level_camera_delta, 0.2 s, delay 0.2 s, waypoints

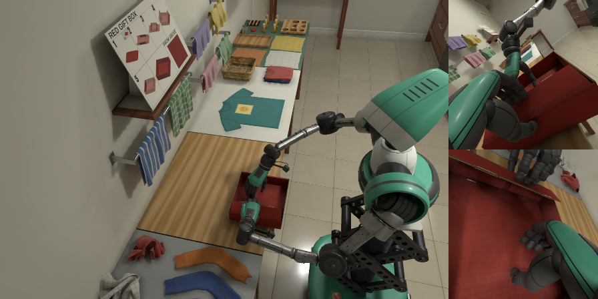R 94 1286 1058, -1 100 0, -72 0 -69, 47, tips 16 22 123, 21 86 125, 5 81 125, -12 85 122, -27 87 109. L 72 1234 903, 13 86 50, -21 52 -83, 44, tips 15 -17 125, 21 -77 126, 4 -76 125, -12 -76 122, -27 -78 109. Base. Camera 1303, -4 68 73, 100 6 0

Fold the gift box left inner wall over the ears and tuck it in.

R505518505502500497511t499488501i501495500m500501501r500500500 L498507503490500502501t500500500i500500500m501498501r500500500l500500500 B500500500
